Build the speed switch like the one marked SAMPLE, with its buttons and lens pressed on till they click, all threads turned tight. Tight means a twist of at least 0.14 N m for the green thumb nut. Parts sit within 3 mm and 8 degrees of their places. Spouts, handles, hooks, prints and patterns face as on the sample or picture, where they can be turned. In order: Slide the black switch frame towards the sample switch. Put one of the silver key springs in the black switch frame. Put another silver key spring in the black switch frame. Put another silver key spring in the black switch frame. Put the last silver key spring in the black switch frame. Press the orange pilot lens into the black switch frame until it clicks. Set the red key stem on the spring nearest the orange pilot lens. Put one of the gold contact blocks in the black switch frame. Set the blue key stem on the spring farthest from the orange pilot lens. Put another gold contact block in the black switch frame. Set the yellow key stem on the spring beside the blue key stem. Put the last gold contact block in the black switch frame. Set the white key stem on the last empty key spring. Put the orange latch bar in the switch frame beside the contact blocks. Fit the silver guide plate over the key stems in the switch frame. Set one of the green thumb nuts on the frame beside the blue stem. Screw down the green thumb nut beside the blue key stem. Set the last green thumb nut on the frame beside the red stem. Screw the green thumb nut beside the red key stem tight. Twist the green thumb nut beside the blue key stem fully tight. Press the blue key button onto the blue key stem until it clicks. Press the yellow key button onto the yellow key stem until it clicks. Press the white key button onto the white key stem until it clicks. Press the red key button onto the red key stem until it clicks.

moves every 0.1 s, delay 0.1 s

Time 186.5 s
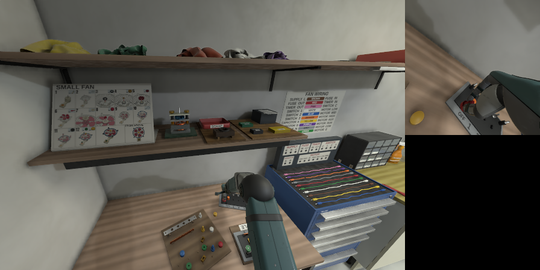C523 R538688428500600501501499600001t515535624i516557625m507544565e541578330

R525494547501503500500i501493498m500501498
R523500545501503500500
R520507540501503500500
R512514525
R505517510
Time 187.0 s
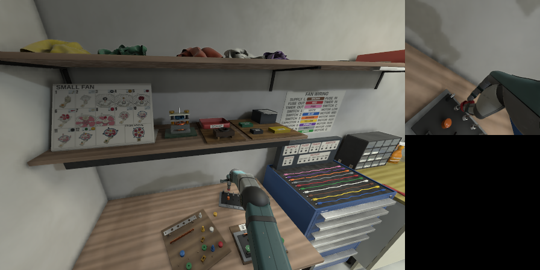C523 R550689451500600500507500600001t515535624i516557626m507545563e546599340

R501512502t501506498i501493498
R500506500t501504499i501496499m500500501
R500502500501500500500m500499503
Rt501504499
Rm500499503
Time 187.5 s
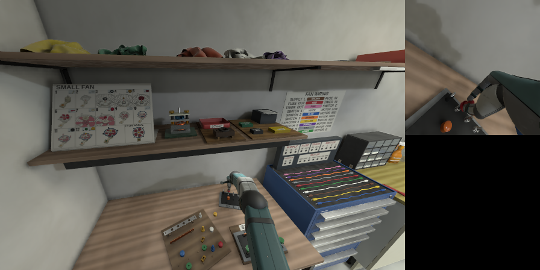C523 R550694452500600501507499600002t516535624i516558626m507544565e547606342

R500500500
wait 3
R500503501
R500506502
R500507502
R500508500
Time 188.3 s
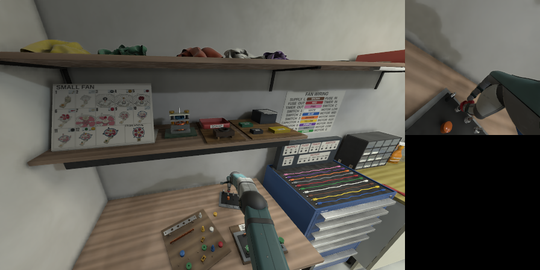C523 R550695453500600502507498600001t516534624i516558626m507544567e547607342

R500509500
R500510500
R500507500
hold
hold
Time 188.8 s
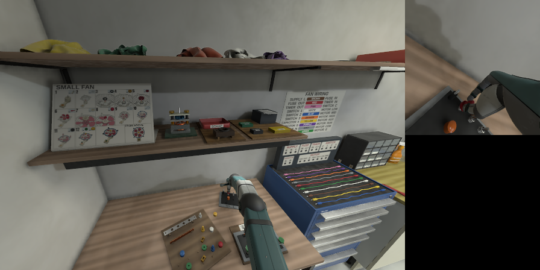C523 R550699453500600502507498600001t516534624i516558626m507544567e547611342

Rt501503499i500497499m500500501
Rt500501500i500499500
Rt500499500i500501500m500500499
Rt500497500i500503500m500500499
Rt500495500i500505500
